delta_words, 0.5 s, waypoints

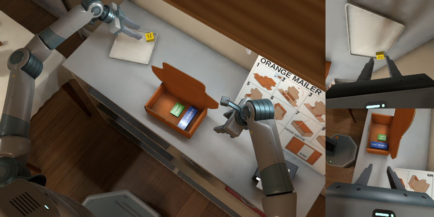R 115 1113 406, -30 93 22, 59 0 81, 55. L -221 1188 878, 55 83 11, -19 0 98, 45. Base. Camera 1263, -8 92 39, 100 9 0

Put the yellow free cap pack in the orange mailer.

R right 0 L right 34 down 49 away 8 cw 2 B500500500
